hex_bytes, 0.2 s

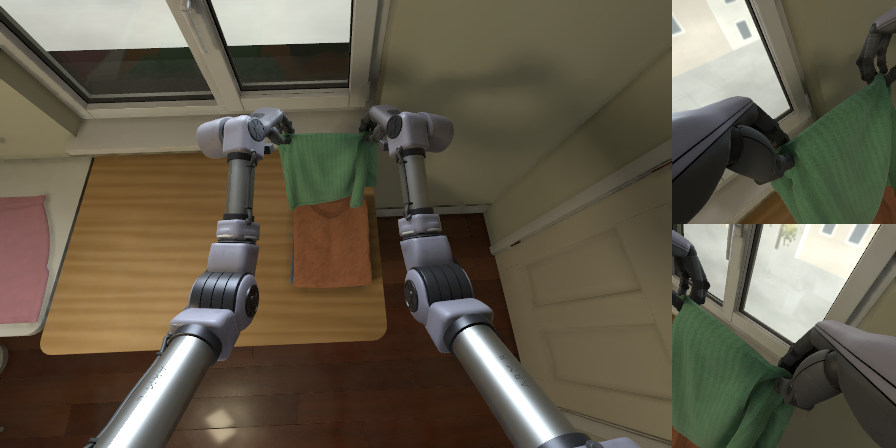R 81 649 502, -33 94 11, -32 -22 92, 1, tips 16 44 122, 22 60 126, 5 60 126, -12 58 120, -29 53 109. L -128 648 494, 32 94 13, -26 22 -94, 1, tips 16 -44 123, 22 -60 126, 5 -60 126, -12 -57 120, -29 -51 109. Base. Camera 1045, 0 93 36, 100 0 0

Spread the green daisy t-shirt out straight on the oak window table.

7B389F85A7DE7C57DEFFF8008008008008008008008008008008008008008008007A475F85E82F7C2810FFF800800800800800800800800800800800800800800800800800800
